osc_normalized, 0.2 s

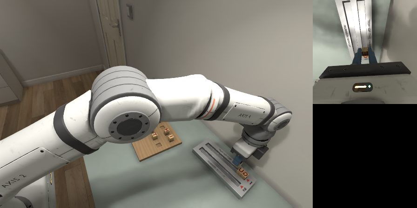R 757 -171 921, 1 -1 -100, 100 9 1, 19. Base. Camera 360 -267 1417, 39 65 -65, 87 -50 1

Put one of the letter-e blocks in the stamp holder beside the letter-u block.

[-0.002, 0.000, -0.043, 0.000, 0.000, 0.000, 0.84, 0.000, 0.000, 0.000]
